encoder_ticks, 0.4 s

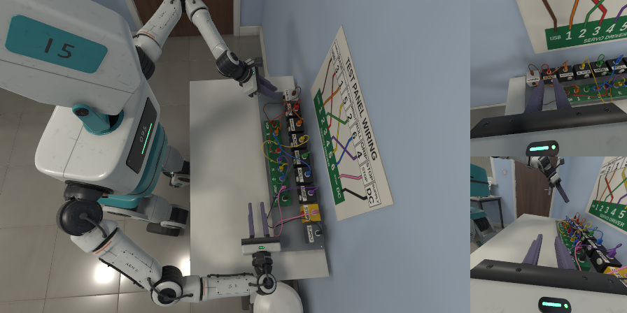R joints 51 30 -55 48 -43 89 -104, 502 -93 126, -22 96 -17, 98 22 0, 33. L joints 111 77 -119 130 -138 65 79, 510 359 203, 69 16 -70, 22 -98 0, 24. Torso joints 333. Base. Camera 446 -267 1069, -5 35 -93, 99 16 1
2624,2389,1423,2594,1558,3060,869,33,3306,2926,689,3529,482,2790,2948,24,333,0,0,2048

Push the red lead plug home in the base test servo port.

2624,2389,1422,2594,1558,3059,869,33,3321,2955,706,3580,501,2831,2941,24,333,0,0,2048
